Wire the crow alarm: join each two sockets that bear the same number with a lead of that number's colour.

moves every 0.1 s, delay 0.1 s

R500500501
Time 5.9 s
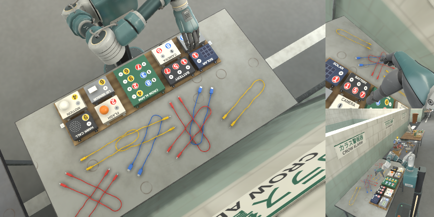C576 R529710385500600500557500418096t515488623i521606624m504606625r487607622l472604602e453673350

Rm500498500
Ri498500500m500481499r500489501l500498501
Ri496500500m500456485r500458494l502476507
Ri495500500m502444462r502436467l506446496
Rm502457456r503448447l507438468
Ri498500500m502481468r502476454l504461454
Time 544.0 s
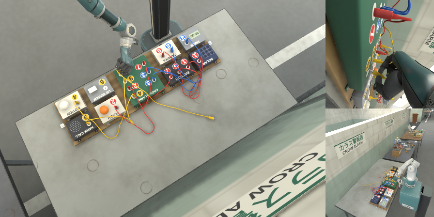C576 R444778369436547439565490425000t519535606i519555609m506546562r489544555l478542551e413687428

R501497501503500507500
R501498501505500513500
R502499501506500516500
R502500501506501516500
R501499501504501510500
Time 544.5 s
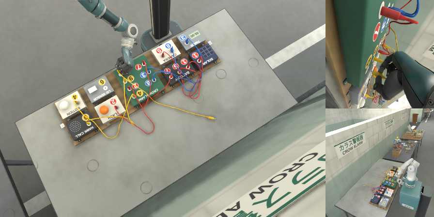C576 R444777369429540442565505425000t519535607i519555609m506546562r489544556l478542551e413688427

hold
hold
R500500501500500500500
R500500501500500499500
R501499501497500494500
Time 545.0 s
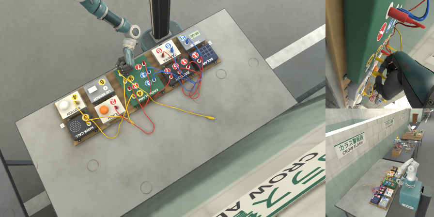C576 R443777369426536444564514424000t519535607i519555609m506546562r489544556l478542551e414689426

R501499501495500489500
R501499502496499491500
hold
hold
hold
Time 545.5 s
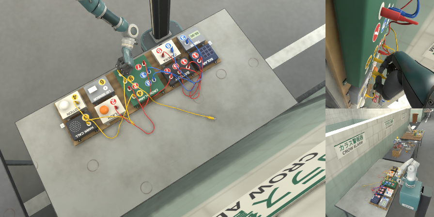C576 R444777369430541441565503424000t519535607i519555609m506546562r489544556l478542551e413688428

R500500500502500505500
R500500500504501510500
hold
R501499501501500503500
hold
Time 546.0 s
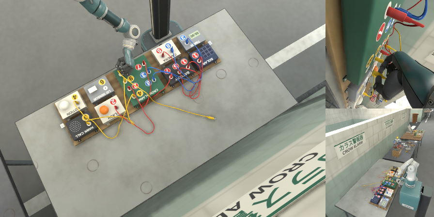C576 R444777368427537443564511424000t519535607i519555609m506546562r489544556l478542551e414689427

hold
R501499502497500493500
R501498502494500487500
R500499503495500490500
R500499502
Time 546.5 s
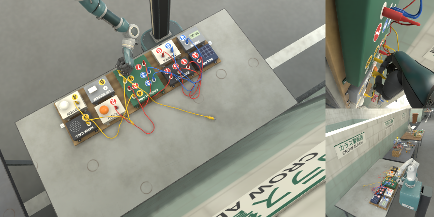C576 R444777368430541442565503424000t519535607i519555609m506546562r489544556l478542551e413688427

hold
hold
R501500501499500498500
R501500500498500495500
R501502500
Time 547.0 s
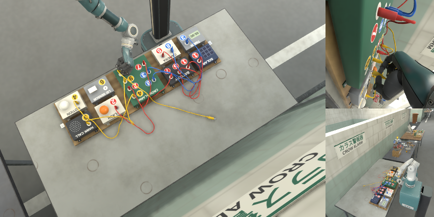C576 R444777368432543440565497424000t519535607i519555609m506546562r489544556l478542551e413688428

R500504501
hold
hold
Rt502511494i502488492m500499501
Rt502513493i502487491
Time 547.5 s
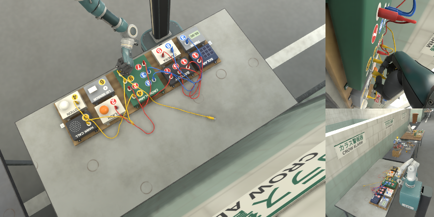C576 R444778368433544440565495424000t518535606i519555609m506546562r489544556l478542551e413688427

Rt502516491i503485489
R501498501t503517490i504484488
R501496501t503518489i504482487
Rt502516491i503484489
Rt501512494i502488493m500501499
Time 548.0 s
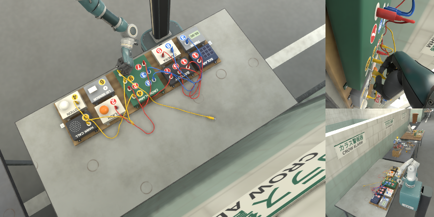C576 R444777368433544440565495424000t519535606i519555608m506545563r489544556l478542551e413688428

R500499501501500503500t501508496i502492495
R500499500502499505500
R500499499502499506500i499491494
R499499498502499506500
R499499498503499506500
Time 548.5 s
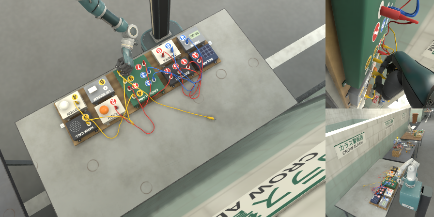C576 R444777368431541441566502425001t519535606i519555608m506546562r489544556l478542551e413688428

R499499499503499506500
R499499499503499506500
R500499499502500506500
R500499500501500504500
hold
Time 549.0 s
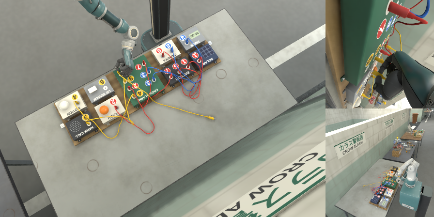C576 R443777366427536442566513426001t519535606i519555608m506546562r489544556l478542551e414688427

hold
hold
R501500503
R501500504
hold
hold
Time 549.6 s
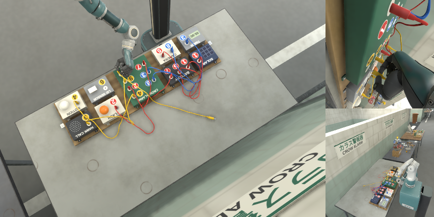C576 R443777367427536441566513426001t519535606i519555608m506546562r489544556l478542551e414688427

hold
R500500501
R500501501
hold
R501501501
R501502501
hold
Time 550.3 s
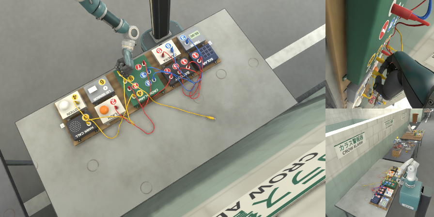C576 R443778367427536441566513426001t519535606i519555608m506546562r489544556l478542551e414689427

Rt500508496i502492495m500499501
R500500502
hold
hold
R501500503t500509495i501490493
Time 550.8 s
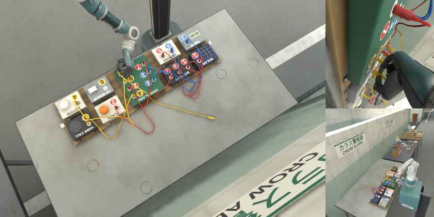C576 R443778367427536441566513426000t519535606i520556609m506545563r489544556l478542551e414689426

R502501505t500510495i501489493
R502501506500500501500t501511495
R502501506t501509496i502490494
Ri499487491
Rt501509496i498486490
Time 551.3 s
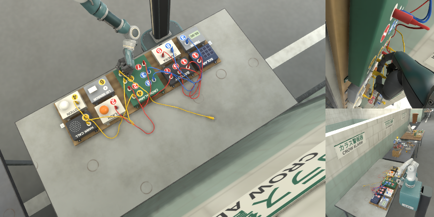C576 R444779368427535441566513426000t519536606i523557610m506545563r489544556l478542551e415690426

Rt502510495i501485489
Rt502510496i503488492
R501499501t502511495i503487491
hold
hold
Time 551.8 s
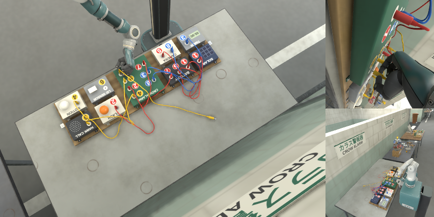C576 R444779369427535442566514426000t518535606i518556609m506545563r489544556l478542551e415690426

R500499501501500500500t502510495
R500500500503500500500t502511495i503486491
R500500500504500500500
R500501501503500500500
R500503501t502514493i504484489
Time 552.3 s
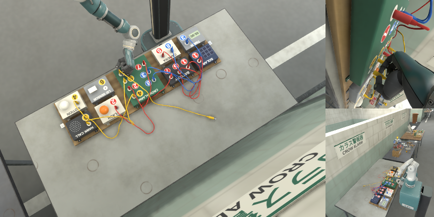C576 R444779368427537443566516427000t518535606i518556609m506545563r489544556l478542551e414689427

R500505502t502516491i504482486
R500506502t503519489i505480484
R500506502t504521487i506478482
R500506503t505523485i506477480
R500508503t505524484i506476479
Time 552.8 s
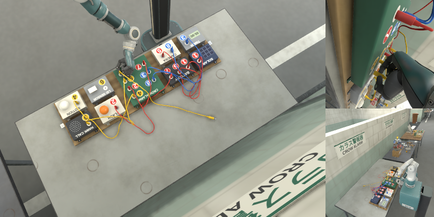C576 R444780368427538443566517427000t517536606i518556609m506545563r489544556l478542551e415690426

R500509503
R500511504
R500512504t506524484i506476481
R500513504
hold
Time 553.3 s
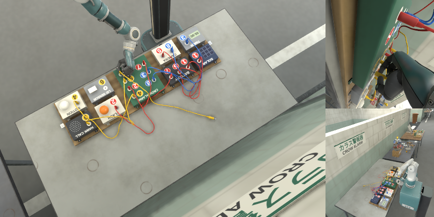C576 R444782368427537443566516426000t514536606i518556609m506545563r489544556l478542551e415691425

hold
hold
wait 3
R500508503
R499508503
R499509503
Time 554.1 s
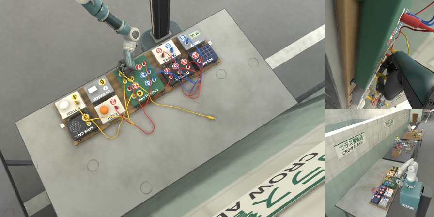C576 R444782368427538443566516426000t513536606i518556609m506545563r489544556l478542551e416692425

R498510503
R498511503
R499512503
R499512503
R500509502
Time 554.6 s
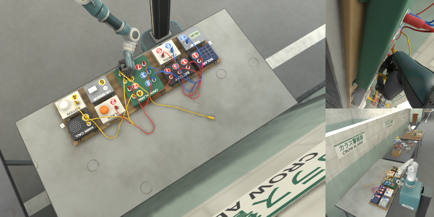C576 R443784368427538443566516427000t515536606i518556609m506545563r489544556l478542551e416692425

R500507503
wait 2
R499505503
R500503502
R500501502
R500500502t504519488i505481486
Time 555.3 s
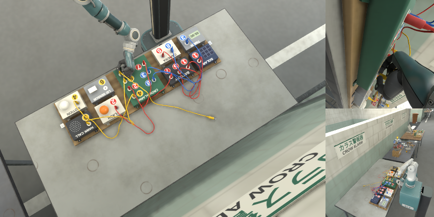C576 R443784368427538443566516427000t516536606i518556609m506545563r489544556l478542551e416692425

Rt501507496i502493496
Rt499500500i500501500
Rt499499500
R499501502t499498500i499501500
Rt500497501i500502500
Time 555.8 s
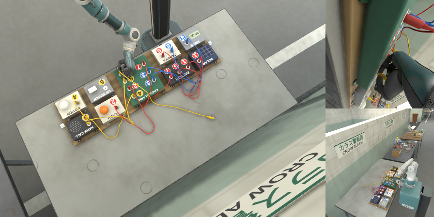C576 R444784369427538443566517427001t516535606i518558609m506545563r489544556l478542551e416692425

Rt500494500i499507499m500500502r500499501l500499501
R500500501t501492501i499508499m500499506r501497503
Rt501496500i499508499r501496505l501498505
Rt501501500m500500506r500498506l501499504
Ri500504500m500500506l501499506
